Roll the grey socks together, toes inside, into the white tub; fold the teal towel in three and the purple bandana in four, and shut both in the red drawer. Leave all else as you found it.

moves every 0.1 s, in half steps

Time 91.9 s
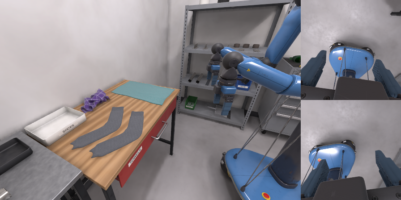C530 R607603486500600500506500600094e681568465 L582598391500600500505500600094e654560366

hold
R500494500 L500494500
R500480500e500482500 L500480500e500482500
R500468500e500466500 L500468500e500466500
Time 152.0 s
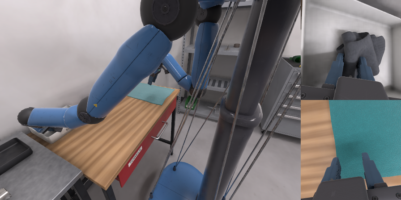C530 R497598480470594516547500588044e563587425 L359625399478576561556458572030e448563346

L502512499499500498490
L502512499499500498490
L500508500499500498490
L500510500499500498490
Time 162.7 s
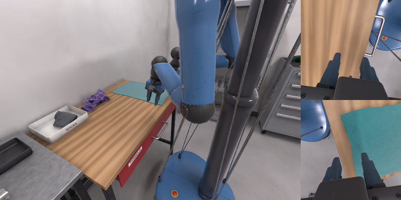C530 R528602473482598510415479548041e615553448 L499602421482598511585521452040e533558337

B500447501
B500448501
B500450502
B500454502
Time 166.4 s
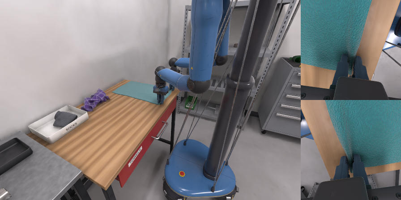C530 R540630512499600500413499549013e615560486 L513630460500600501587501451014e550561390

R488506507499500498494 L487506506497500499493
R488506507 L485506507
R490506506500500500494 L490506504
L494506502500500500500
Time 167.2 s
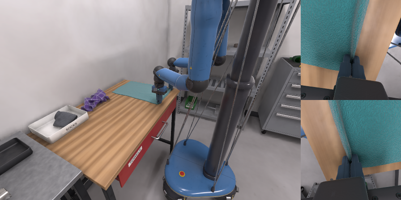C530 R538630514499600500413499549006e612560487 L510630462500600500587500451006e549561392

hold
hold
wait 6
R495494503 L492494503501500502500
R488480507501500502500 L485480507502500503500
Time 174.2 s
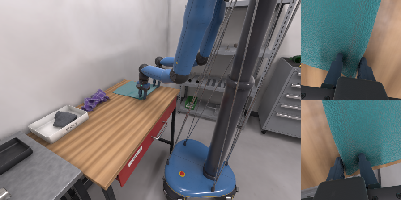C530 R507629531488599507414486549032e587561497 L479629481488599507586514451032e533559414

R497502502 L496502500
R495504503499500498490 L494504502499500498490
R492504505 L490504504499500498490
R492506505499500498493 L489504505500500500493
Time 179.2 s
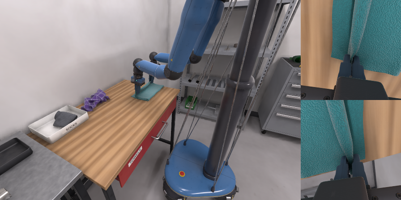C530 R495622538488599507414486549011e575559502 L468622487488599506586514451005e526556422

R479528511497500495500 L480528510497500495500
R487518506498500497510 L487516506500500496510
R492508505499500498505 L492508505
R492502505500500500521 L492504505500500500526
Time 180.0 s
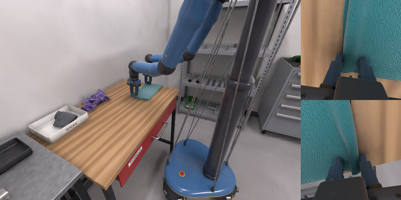C530 R487626542490599506414488549034e566555507 L461626491490599506587511451034e518552429

R463484521504500507500 L463484521504500510500
R467480519504500507500 L469482518504500507500
R486480509503500505500 L482478509503500505500
R503476498502500503500 L502476499502500503500
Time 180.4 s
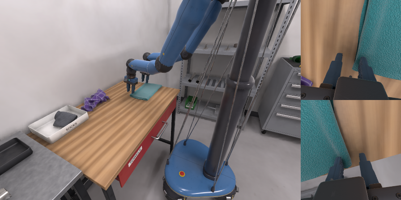C530 R481622546485599508414483548034e562553508 L454622495485599508586517452034e516550431

R516462492502500503500 L513464494
R521450489 L518450491502500503500
R525448487500500504500 L518446491
R522452486 L515452490501500502500
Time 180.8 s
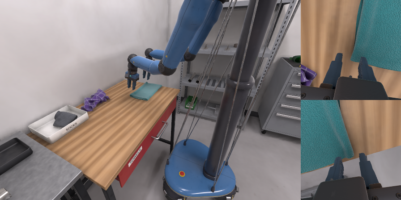C530 R485613543482598509415480548034e569556505 L457612493483598510585520452034e520553427

R515464490501500502500 L510464494
R508476495 L508476497
R506490498 L503490498500500500500
hold
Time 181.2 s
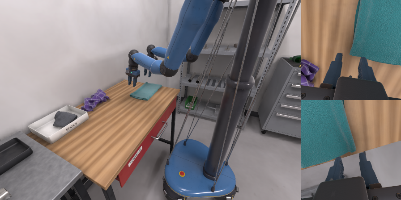C530 R488607542482598510415479548034e571557504 L459607492482598510585521452034e522554426

R500500500
hold
hold
R497498499500502500500 L500498500500498500500
R491492501498510501500 L493492500502490499500
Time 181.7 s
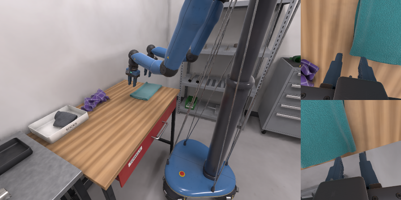C530 R488607542482598510415479549034e571557504 L459607492482598510586521452034e522554426

R484486501495522503503 L483486499505478497503
R472476501489538505500 L469476496510462494500
R460468504484552508504 L458468493516446492504
R453462504482560509500 L449462494518438491500
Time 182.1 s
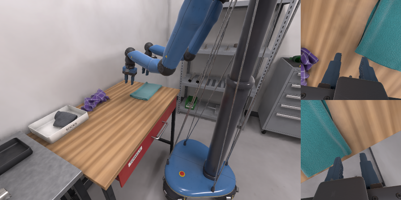C530 R482602543480598508432481571038e566555506 L453602492483598513596519479038e518552427

R450460503479564508500 L448460493519434488500
R450458503479564508500 L448458493519432488500
R451458505480564510500 L448460493517432489500
R453460504482562509500 L449460494517436489500
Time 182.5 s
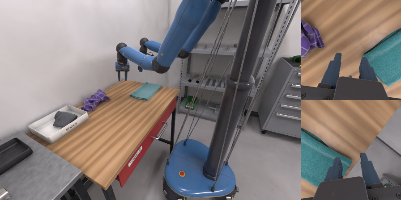C530 R471593544476597504475490596038e557550510 L441593490484597517594510532038e510549428

R456464504484558508503 L455462496516442492503
R466472503487544506500 L466472495513456494500
R479482501490528504500 L477482498508472495500
R491490501495514503500 L489492498503486498500
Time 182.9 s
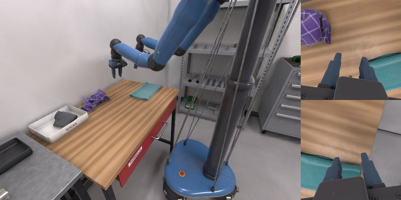C530 R463587544473596503509500600041e551547512 L433587490483596521578501562038e505546429

L497496499500494500503
hold
hold
hold
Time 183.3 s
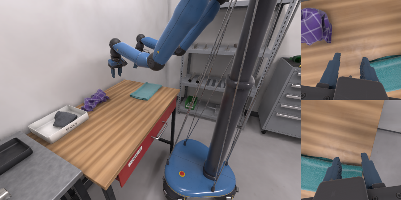C530 R463587545472596503511501599041e551547512 L433587490482596521577500564041e505546429

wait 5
L501498497
hold
hold
L500500500
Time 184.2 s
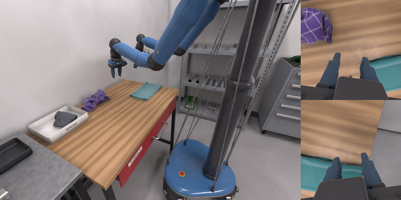C530 R463587545472596503511501599041e551547512 L433587489482596521577501564041e505546429

B500501500
B500506500
B500515500
B500526500
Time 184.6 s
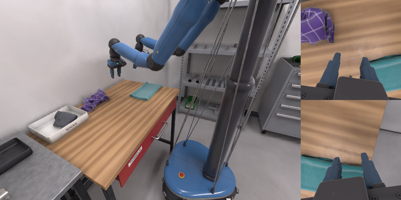C530 R461587542472596502511501599041e550547510 L431586487482596520577501564041e504546427

B501535500
B501544500
B501551500
B500555499
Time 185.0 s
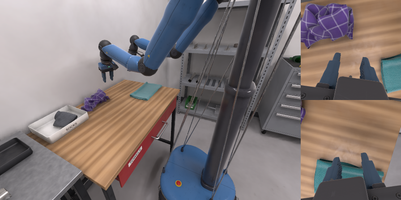C530 R451587523472596502511501599041e540547494 L421587468482596521577501564041e495546411

B501557499
B501558500
B501557500
B500553499
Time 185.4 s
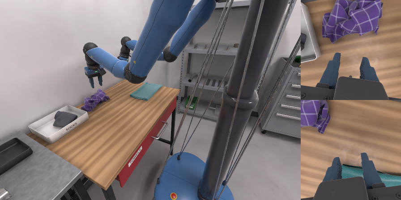C530 R439587501472596503511500599041e528547472 L409587446482596521577500564041e482546389

B500549500
B500541500
B501532500
B501522500
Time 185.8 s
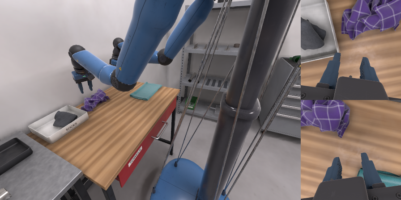C530 R430587486472596503511500599041e519547456 L400587431482596521577500564041e473546373

B500512500
hold
hold
hold
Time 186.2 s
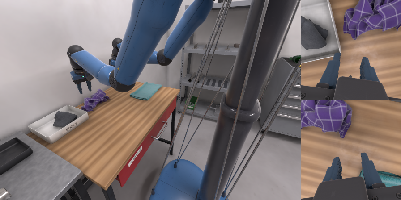C530 R430587486472596503511501599041e518547453 L400587431482596521577501564041e472546370

hold
hold
hold
hold
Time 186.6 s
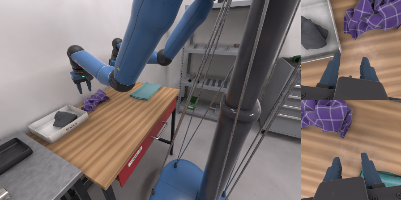C530 R429587485472596503511500599041e518547453 L399587430482596521577500564041e472546370

hold
hold
R495520496500508504497
R485544488503516508500
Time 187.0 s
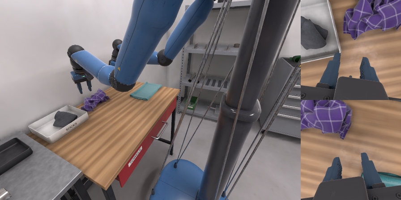C530 R429590485471596504515501599041e518547453 L400587431482596521577501564041e472546370

R476568480506524513500
R471584476506532517500
R470592474506536520500
R469592477506534520500
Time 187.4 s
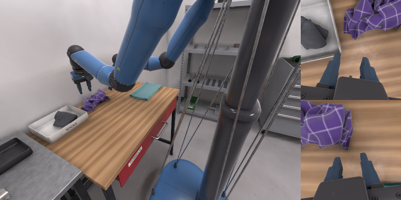C530 R422609480462591516538500592038e521550447 L400587430482596521577501564041e472546370

R469584489505526516500
R470574498504516510500
R472562504
R475550509
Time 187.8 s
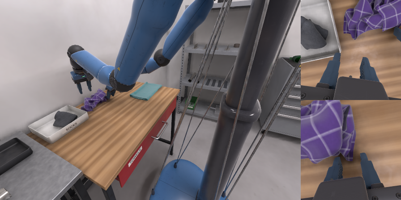C530 R416624480459588522547500588038e514546447 L400587430482596521577501564041e472546370

R483534511
R490518506500500500462
R497508502
R500502500
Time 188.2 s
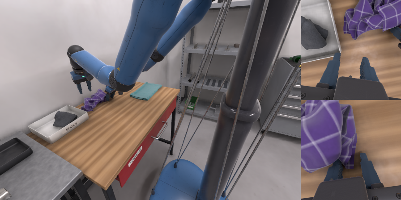C530 R414629481459588522547500588033e507540449 L400587430482596521577501564041e472546370

hold
R500500500
hold
hold
hold
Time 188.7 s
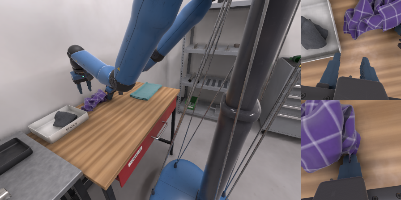C530 R414629481459588522547500588002e506539449 L400587430482596521577501564041e472546370

hold
R507490500 L505500492
R516478499 L508502486500502500497
R527464497 L514504474499506498500
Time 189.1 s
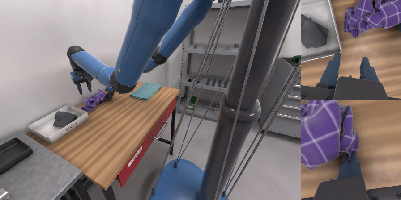C530 R416625481459589522547500588002e511543448 L401587428483596521578500563041e473547369

R539450494500502500500 L521504466499508498500
R552444486498504501500 L523506462497508499500
R563446477497506502500 L524508459497506499500
R572452468494510502500 L523508457499506498500
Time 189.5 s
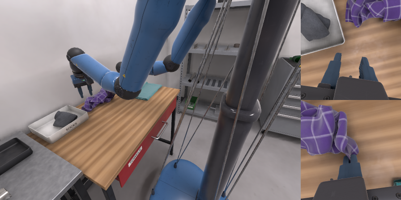C530 R428614477459588522550502586002e527553444 L405589419484597520581501559038e477551364

R578454462493514500500 L523508457498508497500
R580456459493516500500 L523508457496508498500
R582458458491516501500 L523508457497508499500
R583458459491516501500 L524508459499508498500
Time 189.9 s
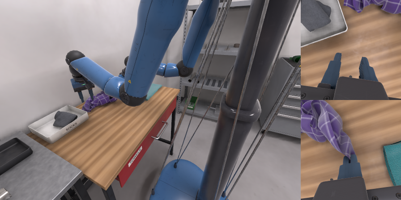C530 R446604468460589521560508580002e545560438 L410590410487597520585501553038e482554358

R586462460493514500500 L524508459499508498500
R588472463494514502500 L523508457497508499500
R592482470494516502500 L523506457497508499500
R598490476493514500500 L522506460499508498500
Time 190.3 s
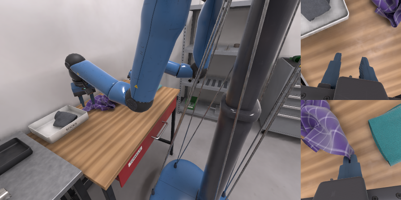C530 R466598460462590521568512572002e563562433 L415592401489597519588500548038e488557353

R601498481493514500500 L520508464498506497500
R603502482494514502500 L515506472497504499500
R601502484494514502500 L510502482498504501500
R601500484493514500500
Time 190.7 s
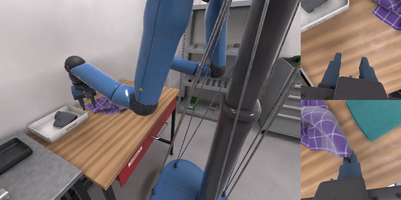C530 R488598456463591520575516564002e584559429 L418593395490598519589501545038e492559349

R600500482493514500500 L502500499
R595502482494512502500
R589502484494512502500
R568500488496510500500
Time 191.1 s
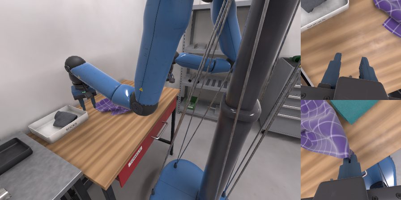C530 R508598452464591519580520556002e606551424 L418593395490598519589501545038e492559349

R545500493497506499500
R519500497
R504500500
hold
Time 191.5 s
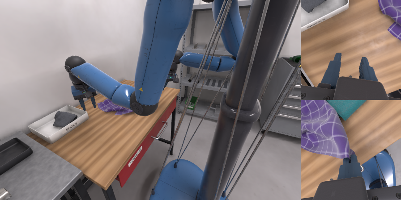C530 R512598451464591519581520555002e611548423 L418593395490598519589501545038e492559349

hold
hold
hold
hold
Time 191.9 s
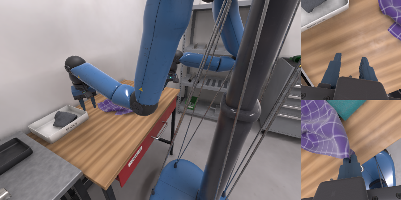C530 R512598451464591519581520555002e611548423 L418593395490598519589501545038e492559349

L503504505499510498497
L509512514497524499500
L515520524495542503500
L520524532494558506500
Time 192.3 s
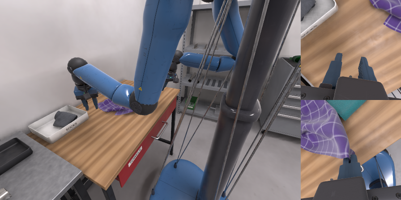C530 R512598451464591519581520555002e611548423 L420596399493598518597503522035e491559350

L524528537493568504500
L525530539493572504500
L525530539493572504500
L523530540493572504500
